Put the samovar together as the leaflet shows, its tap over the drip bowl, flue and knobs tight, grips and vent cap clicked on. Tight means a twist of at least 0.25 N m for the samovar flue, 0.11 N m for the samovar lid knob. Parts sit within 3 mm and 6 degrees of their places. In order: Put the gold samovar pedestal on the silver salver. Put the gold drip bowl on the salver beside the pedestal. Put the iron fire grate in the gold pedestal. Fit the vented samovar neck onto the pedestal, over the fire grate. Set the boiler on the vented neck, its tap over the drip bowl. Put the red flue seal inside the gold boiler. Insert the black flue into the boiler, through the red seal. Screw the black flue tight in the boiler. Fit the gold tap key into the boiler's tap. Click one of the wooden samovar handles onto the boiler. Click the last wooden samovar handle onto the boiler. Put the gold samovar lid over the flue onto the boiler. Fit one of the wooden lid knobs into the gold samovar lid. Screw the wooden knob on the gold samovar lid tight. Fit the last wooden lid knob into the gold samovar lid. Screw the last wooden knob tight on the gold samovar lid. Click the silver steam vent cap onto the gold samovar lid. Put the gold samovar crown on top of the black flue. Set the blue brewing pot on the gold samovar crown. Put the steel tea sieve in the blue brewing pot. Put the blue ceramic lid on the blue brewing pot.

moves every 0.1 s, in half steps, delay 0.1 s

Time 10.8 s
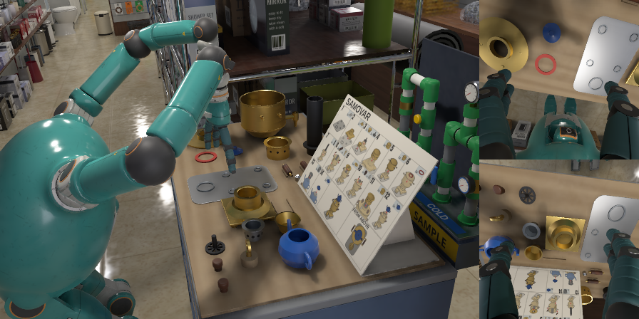C527 R482625503500600500463500593126t500425646i512574647m488574647e454595441 L472625592500600500538500407126t500575645i512426647m488426647e411584632

hold
R500494500 L500494500
R498480500e510500503 L498478498e507500505
R496462501502500498500e514492502 L495460497502500498500e509492507
R498450500e510478503 L498448498e506480501
R496442499e509472507 L498442500500500498500e503472494
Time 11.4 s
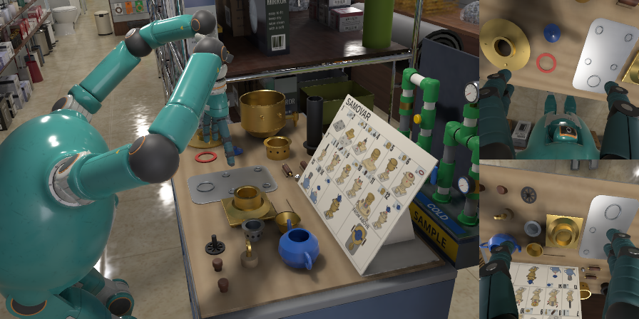C527 R481617503501600501463500593126t500425646i512574647m488574647e456593442 L471617592502600501538500407126t500575645i512426647m488426647e412581633

R498448498500500500500e505470507 L498446500e499468492
R498456500500500498500e501468504 L498454498e497468490
R498458500e496464503 L498456498502500500500e494464487
R498458500e492460501 L498458500e490462485
R500460500e488458502 L500460500e489464481
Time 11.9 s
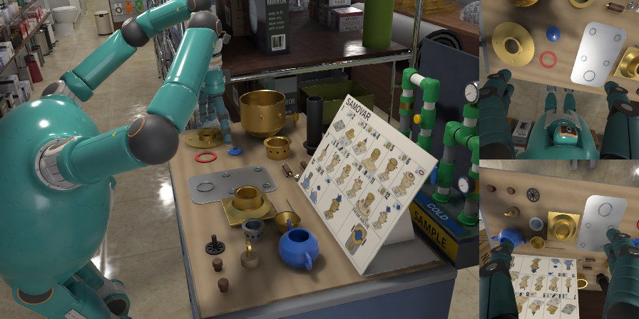C527 R480604503502600501463500593126t500425646i512574647m488574647e456583443 L471603592503600501538500407126t500575645i512426647m488426647e411571629

R502466500e488462504 L502468502e491470479
R504480501500500502500e491470505 L504482501498500502500e493482479
R506494503499500504500e486472504 L506496503498500502500e493488477
R508506503 L508510503499500504500e500502484
hold
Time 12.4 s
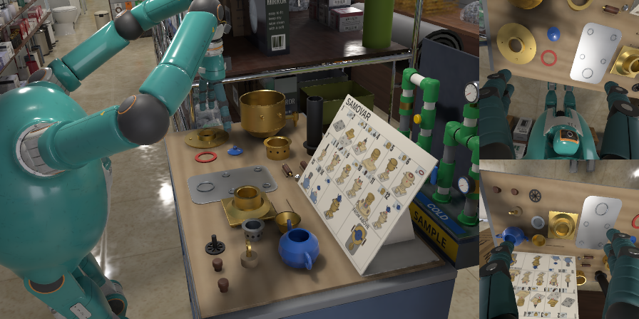C527 R481598503500600500463500593126t500425646i512574647m488574647e453574444 L472598592501600500538500407126t500575645i512426647m488426647e409566623

hold
R500490500
hold
B500499498
B502496489
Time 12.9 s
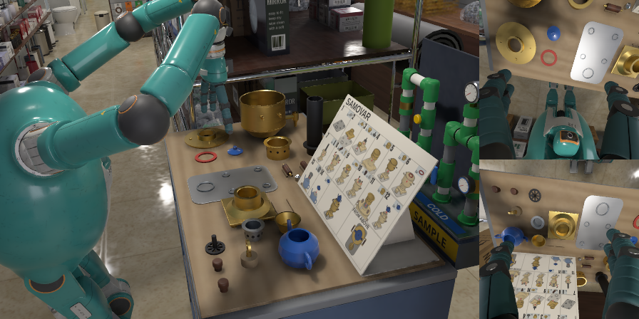C527 R482600503500600500464500593126t500425646i512574647m488574647e453576444 L472599591500600500537500407126t500575645i512426647m488426647e410568623

B504490475
B506484460
B508478448
B510474439
B510472432
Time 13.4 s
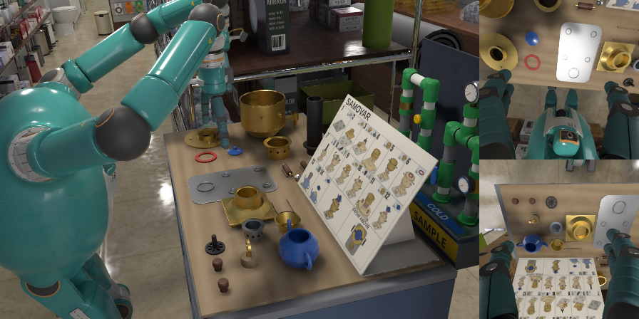C527 R482600476500600500479500598126t500425646i512574647m488574647e444576423 L486599565500600500522500403126t500575645i512426647m488426647e430568607

B510471428
B510471428
B510472432
R498498500 B510474438
B508478446
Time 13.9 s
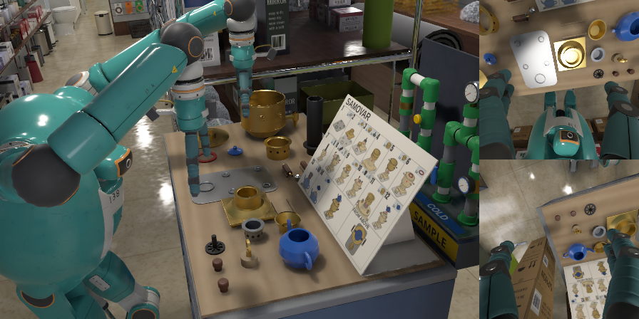C527 R471600430500600500507500600126t500425646i512574647m488574647e422575391 L501599514500600500494500400126t500575645i512426647m488426647e456567572

B506483458
B504489472
B502495486
hold
hold
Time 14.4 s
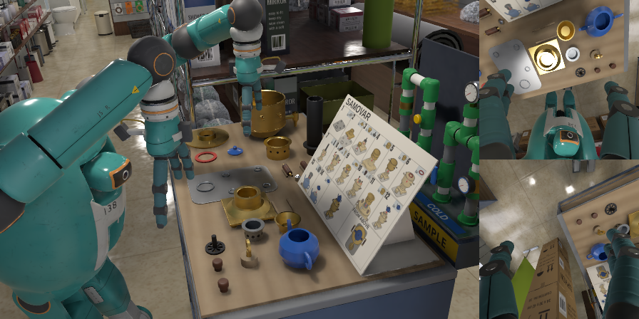C527 R466599419500600500514500599126t500425646i512574647m488574647e412575382 L502599501500600500487500401126t500575645i512426647m488426647e463567559

hold
hold
L500500498
hold
hold
